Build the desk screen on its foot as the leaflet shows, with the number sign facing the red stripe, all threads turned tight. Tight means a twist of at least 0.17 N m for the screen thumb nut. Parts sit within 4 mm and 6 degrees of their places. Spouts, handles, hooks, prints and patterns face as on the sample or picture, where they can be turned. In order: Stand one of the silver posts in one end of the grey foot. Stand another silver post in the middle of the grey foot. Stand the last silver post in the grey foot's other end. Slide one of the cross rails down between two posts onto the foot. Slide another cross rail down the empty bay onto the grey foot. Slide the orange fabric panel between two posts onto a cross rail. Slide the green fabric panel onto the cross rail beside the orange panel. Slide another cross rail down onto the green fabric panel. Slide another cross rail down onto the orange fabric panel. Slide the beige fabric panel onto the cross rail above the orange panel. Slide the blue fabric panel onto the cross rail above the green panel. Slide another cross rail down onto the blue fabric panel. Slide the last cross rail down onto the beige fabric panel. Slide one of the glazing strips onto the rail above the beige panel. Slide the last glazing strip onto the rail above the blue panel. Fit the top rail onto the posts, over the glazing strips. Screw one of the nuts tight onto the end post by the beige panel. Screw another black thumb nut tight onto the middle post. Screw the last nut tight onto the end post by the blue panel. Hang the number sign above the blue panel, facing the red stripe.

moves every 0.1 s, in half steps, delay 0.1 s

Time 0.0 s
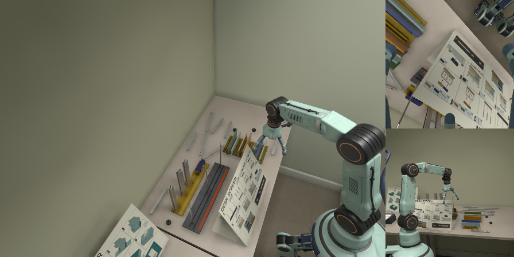C546 R580740447499600501480500402142t500418647i571541647m429541647e623656375

hold
B502498500
B506494499
B511488497
B517482495
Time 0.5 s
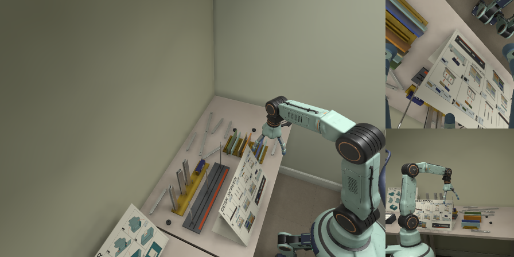C546 R579739450499600501480501402142t500418647i571541647m429541647e621656378

B523476494
B527472493
B529469492
B531466492
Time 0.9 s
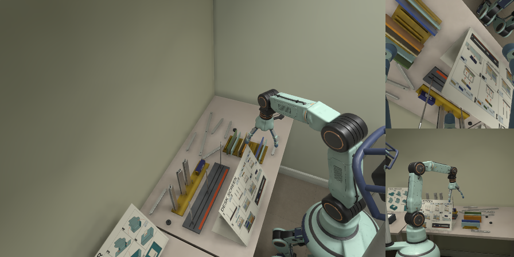C546 R573740463499600501478500402142t500418647i571541647m429541647e615656388

B533465492
B534464492
B533466491
B531468492
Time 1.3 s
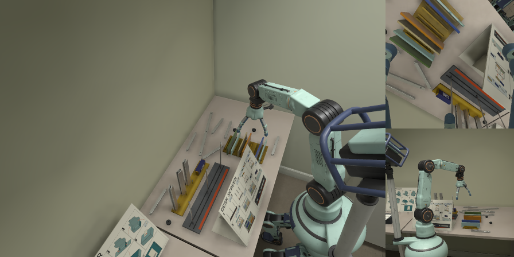C546 R564740485499600501475500403142t500418647i571541647m429541647e603656410

B527471493
B524474494
B519480495
B513486496
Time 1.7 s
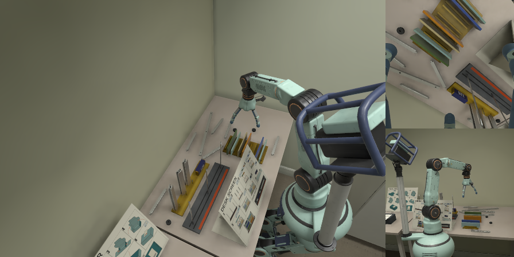C546 R559740499499600500474500404142t500418647i571541647m429541647e597656422

B508492498
hold
hold
hold
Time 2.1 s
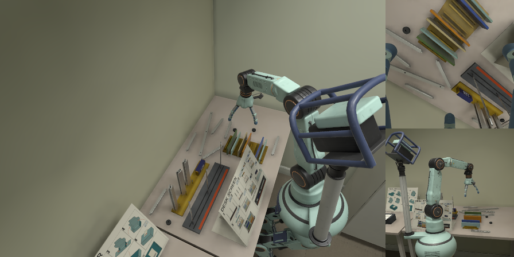C546 R557740502499600501473500404142t500418647i571541647m429541647e594656427

hold
hold
hold
hold
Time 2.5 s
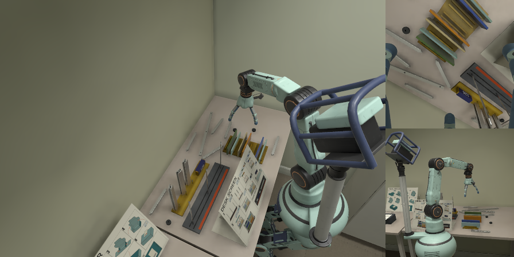C546 R557740502499600501473500404142t500418647i571541647m429541647e594656427

R491498491500506500500t500502500i498499500m502499500
R480496483500514500500t500512500i490494500m510494500
R465494473500522500500i490494500m510494500
R455494463500530500500t500510499i491495499m509495499
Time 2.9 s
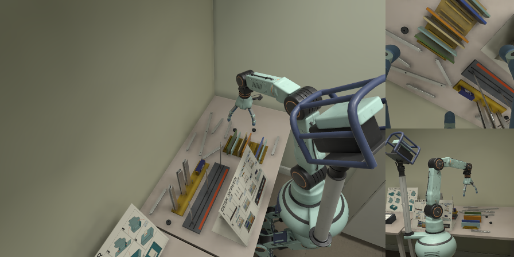C546 R553739499499600501464500407128t500428647i562536647m438536647e594655425

R449492459500534500500t500507499i491495499m509495499
R445492456500536500500t500506500i490495500m510495500
R445492456500538500500t500506500i489494500m511494500
R448492456499538502500t500506500i489494500m511494500
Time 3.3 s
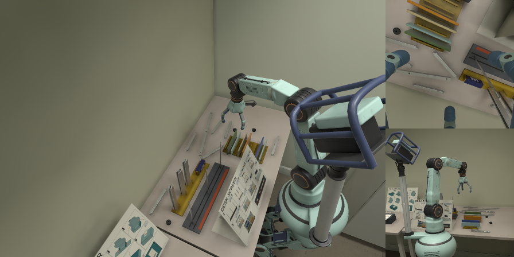C546 R541737490500600501440501420106t500436647i551530647m449530647e593655423

R446492455499536502500t500507500i490494500m510494500
R445492456499536502500t500508500i490494500m510494500
R445492456500538500500t500508500i490494500m510494500
R445492456500538500500t500509500i490494500m510494500
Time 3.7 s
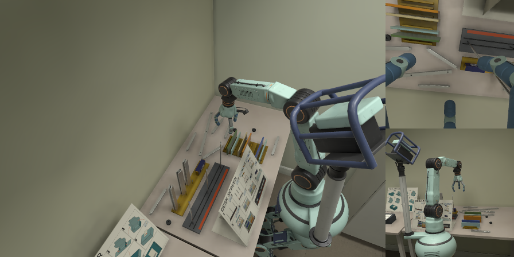C546 R530735480500600501420501440081t500445646i540523647m460523647e591655422

R445492456499536502500t500509500i490494500m510494500
R445492456499536502500t500511500i490494500m510494500
R447492457499536502500t500512500i490494500m510494500
R446492455499538502500t500512500i496497500m504497500
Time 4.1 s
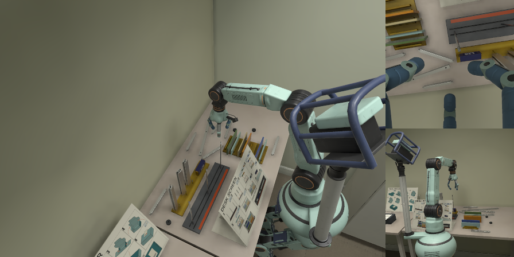C546 R518734470500600501407500464055t500458647i528516647m472516647e588657422

R446492455500538500500t500512500i496497500m504497500
R447492457500538500500t500511500
R450494460499536502500t500506498i488493496m512493496
R452494461499536502500t500504500i498500500m502500500
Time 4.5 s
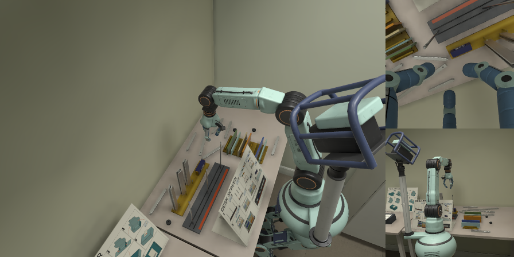C546 R506732461500600501400500491038t500471646i523513646m477513646e582658422

R455496463499538502500t500509498i489494496m511494496
R457498464500538500500t500518493i481489489m519489489
R459498468500536500500t500499501i504502501m496502501
R462498471499536502500
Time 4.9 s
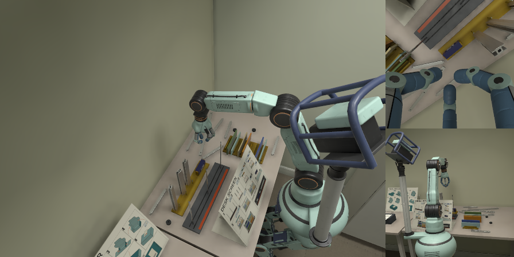C546 R496731453500600501402500519008t500483642i509505640m491505640e576661422

R463498469499538502500
R466500471500536500500
R468500472500536500500
R469502475499536502500
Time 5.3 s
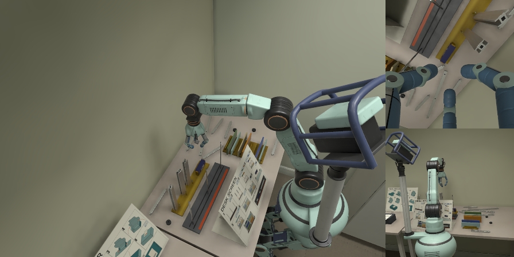C546 R490731448500600500410500543036t500473647i522513646m478513646e572663421

R470502476500538503500
R472504478502538501500
R473502479500536500500
R475504480500536500500
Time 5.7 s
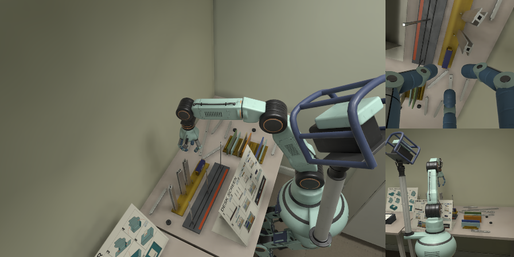C546 R483731443500600501425499566037t500473647i523513646m477513646e568666421

R478504482500536500500
R480506483500538500500
R480506483499536502500
R482506484499536502500
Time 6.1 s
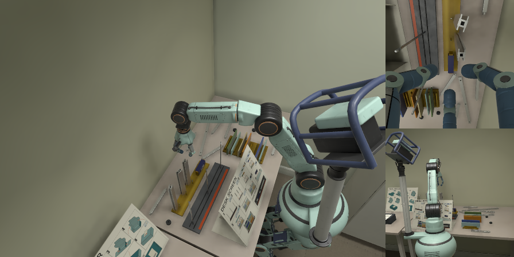C546 R478732438500600500449500586037t500473647i523513646m477513646e562669420

R485506487500536500500
R485506487500538500500
R485508487500538500500
R486510488502536501500
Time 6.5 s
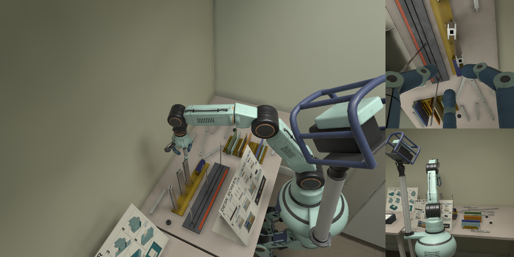C546 R474734435500600500476500597037t500473647i523513646m477513646e559671419

R487510491502536501500
R488508489500536500500
R486510488500536500500
R486512488499538502500
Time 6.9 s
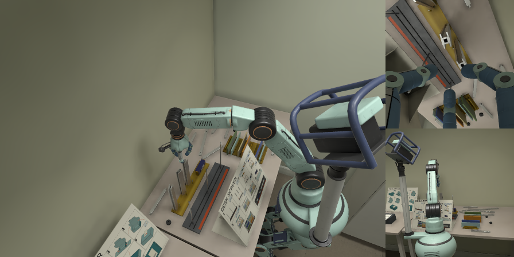C546 R472736433500600500503500600037t500473647i523513646m477513646e557673419

R488512489499538502500
R487512491500536500500
R487514491500536500500
R487516491500536500500
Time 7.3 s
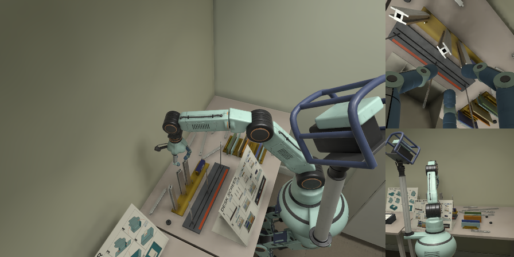C546 R469739431500600500531500595037t500473647i523513646m477513646e554675418

R490518490500536500500
R490522490500536500500
R491526491500536500500
R490528493500534500500
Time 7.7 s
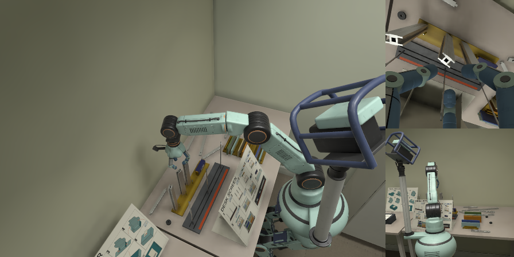C546 R466744429500600500556500583037t500473647i523513646m477513646e552678418

R493528495500526500500
R500526497500516500500
R501516498502508501500
R500506500
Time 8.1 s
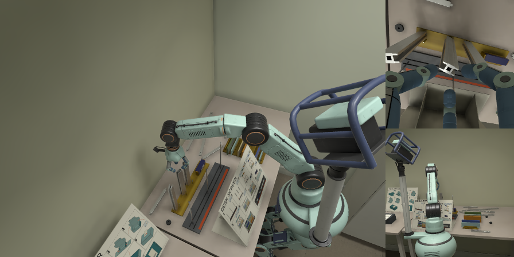C546 R466749428500600500567500574037t500473647i523513646m477513646e551678417

hold
hold
R498514496
R496528492499500502500
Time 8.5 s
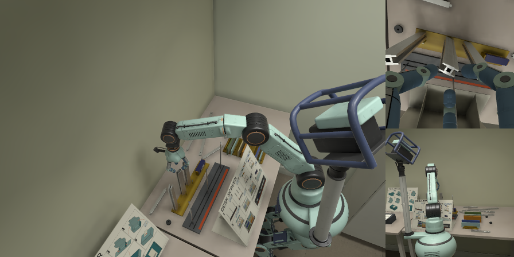C546 R466750428500600500567500574037t500473647i523513646m477513646e551678417

R496538492
R498542496
R501542498
R501540498
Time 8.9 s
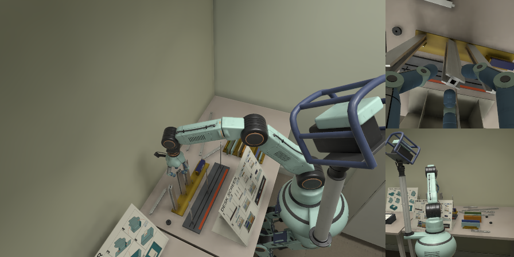C546 R465759427499600500567501574037t500473647i523513646m477513646e550680417

R500538500
R500538500
R500536500
R500530500
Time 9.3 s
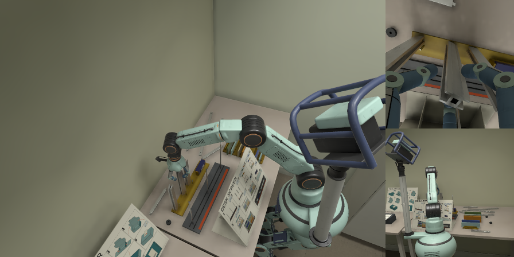C546 R465766427499600500567501574037t500473647i523513646m477513646e549681417

R500518500
hold
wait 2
Rt500505500i497498501m503498501
hold
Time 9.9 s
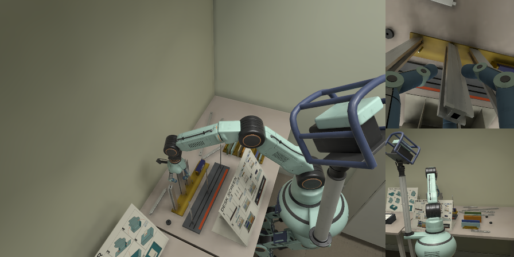C546 R465769427499600500567501574037t500473647i523513646m477513646e548682417

Rt500505500i496498500m504498500
Rt500505500i495497500m505497500
Rt500505500i495497500m505497500
Rt500505500i495497500m505497500
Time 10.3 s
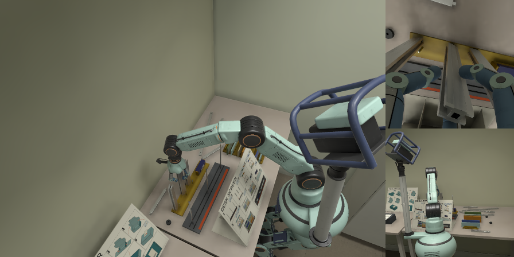C546 R465769427499600500567501574026t500480647i518510647m482510647e548682417

Rt500505500i495497500m505497500
Rt500505500i495497500m501499500
Rt500505500i499500499m501500499
Rt500501499i496499498m504499498
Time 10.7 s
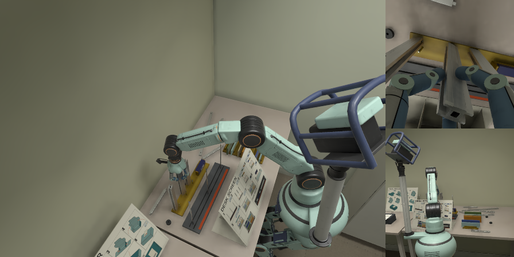C546 R465769427499600500567501574017t500485647i515508648m484508648e548682417

Rt500504497i491496495m511495495
Rt500507496i486492493m515492493
Rt500510495i484491491m517491491
Rm516492492
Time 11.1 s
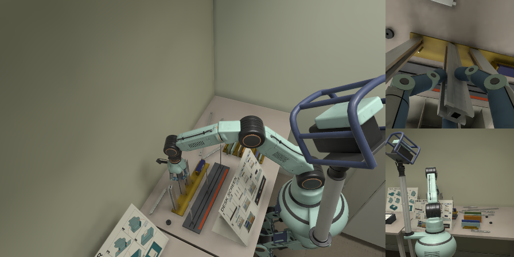C546 R465769427499600500567501574015t500487646i515507647m485508647e548682417

Ri484494492
hold
hold
R500482500
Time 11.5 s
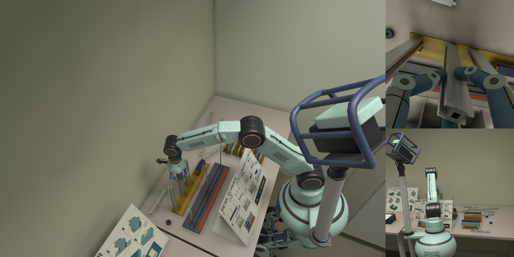C546 R465769427499600500567501574014t500487646i514507647m486507647e548682417

R500462500
R501436498
R502416497
R504402491498498499500
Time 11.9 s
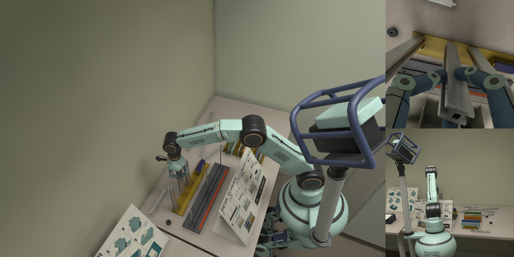C546 R465762427499600500567501574014t500487646i514507647m485507647e549680417

R507398483498496499500
R510400473500494500500
R513400465500494500500
R517408456500494500500
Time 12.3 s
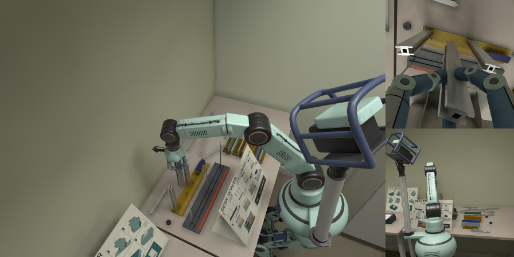C546 R467737422499600499564501577014t500487646i514507647m485507647e554675414

R520412451500492500500
R523416443501490498500
R525420437501490498500i484494492m517493491
R525424434500488500500
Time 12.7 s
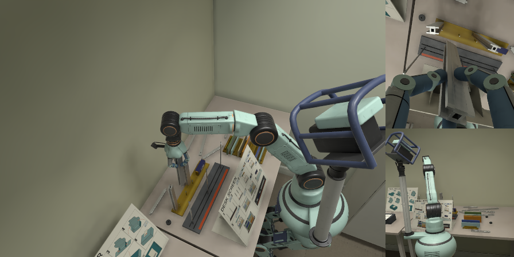C546 R471718410499600500559501581014t500487646i514507647m485507647e557672410

R525426434500488500500
R525426430500488500500
R523434426500488500500
R520450421498488499500
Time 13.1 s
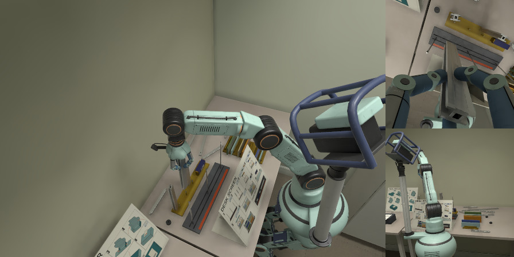C546 R477702395498600500552501586014t500487646i514507647m486507647e557672403

R513472423498488499500
R508498444500490500500t500508496i483495492m517493491
R503518468500494500500
R504516488
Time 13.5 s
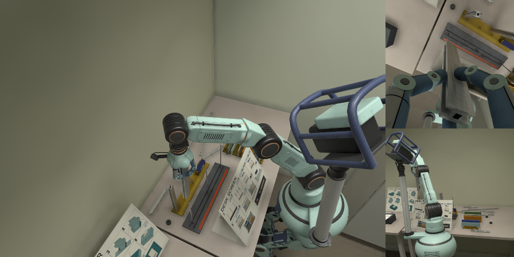C546 R479698381498600500545501590014t500488646i514507647m485507647e557673398

hold
hold
hold
R500510500501498498500
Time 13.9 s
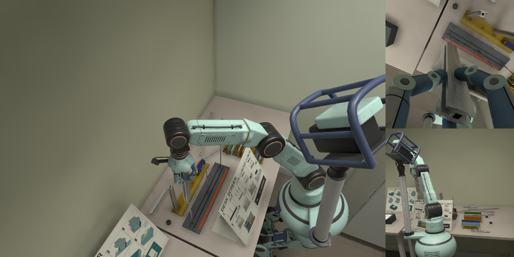C546 R479700380498600500544501590014t500488646i514507647m485507647e558673398

R500522500504498498500
R500526497504498498500
R501524498504498498500
R501514498
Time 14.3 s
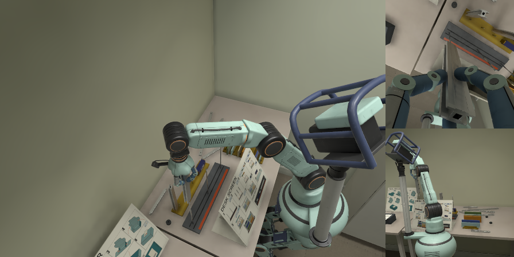C546 R479704380500600502543499590014t500488646i514507647m485507647e558672398

hold
R500500500
Rm517494491
hold
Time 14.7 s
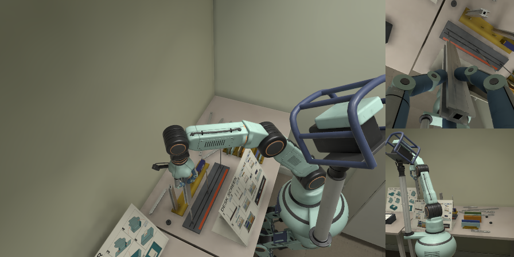C546 R480706380500600503543497590014t500488645i514507647m485507647e559672398

R499500502
R497502500
R498506499
R498508499
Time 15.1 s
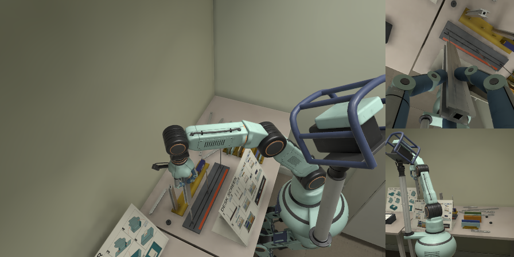C546 R479706380500600503543497590014t500488645i514507647m486508647e559672398

R500510500
R500512500
R500498500t500506497i483495491
hold
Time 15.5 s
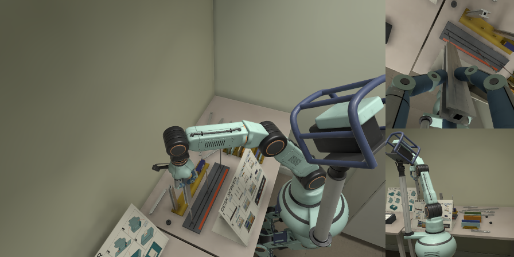C546 R479708380500600503543497590014t500488645i514507647m486508647e559671398

hold
hold
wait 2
R500496500
R500494500
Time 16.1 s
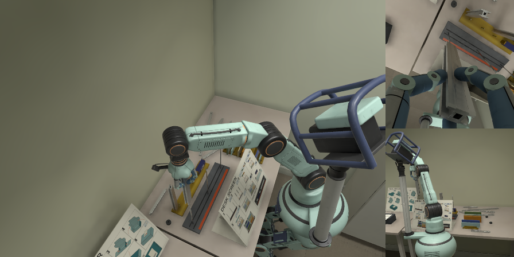C546 R479707380500600503543497590014t500488645i514507647m486508647e559672398

hold
hold
hold
R502498501
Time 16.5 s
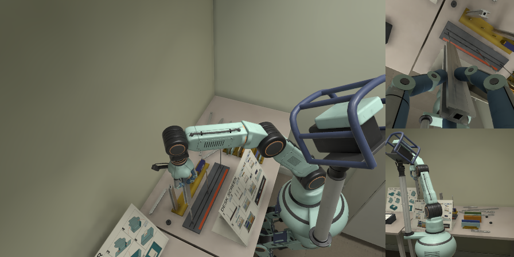C546 R479706380500600503543497590014t500488645i514507647m486508647e558672398

hold
R502500501
R502506501
R502510501
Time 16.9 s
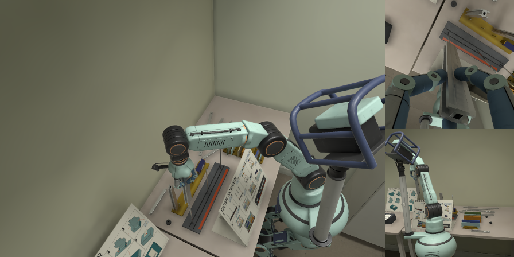C546 R479707380500600503543498590014t500488645i514507647m486508647e559671398

R500510500i482496491m518494491
R500510500
R500510500
R500506500
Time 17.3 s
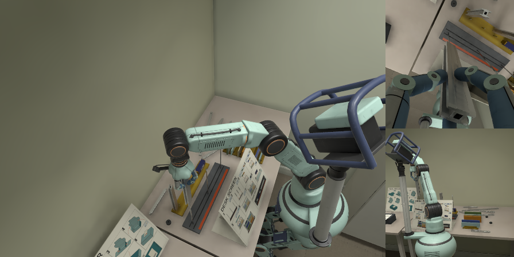C546 R479709380500600503543497590014t500488645i514508647m486508647e560671399

hold
hold
R500516500
R501538498
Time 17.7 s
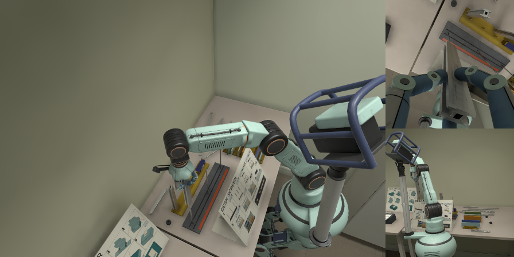C546 R479710380500600503543497590014t500488645i514508647m486508647e560671399

R501554498t500505498
R500564500500502500500
R500574500
R500582500
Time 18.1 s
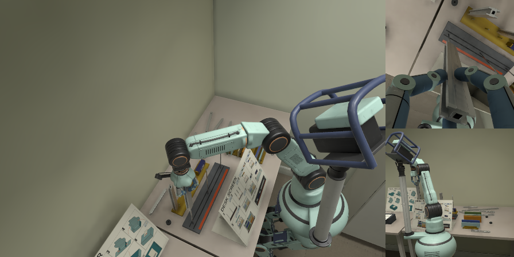C546 R479726380501600503544497590014t500487646i514508647m486508647e562669400

R500584500
R500588500
R500588500
R500590500
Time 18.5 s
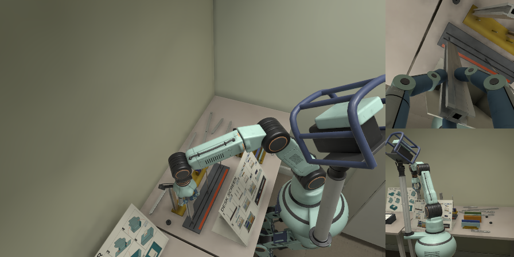C546 R479745380500600503544497590014t500487646i514508647m485508647e561669400

R500590500500500500500
R500584500
R500570500
R500554500
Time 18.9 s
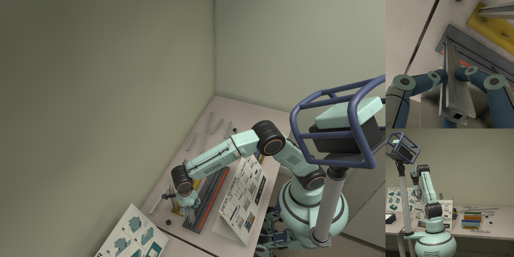C546 R479763380501600503544497590014t500487646i514508647m485508647e557673399

R500534500
R500520500
R500510500
hold
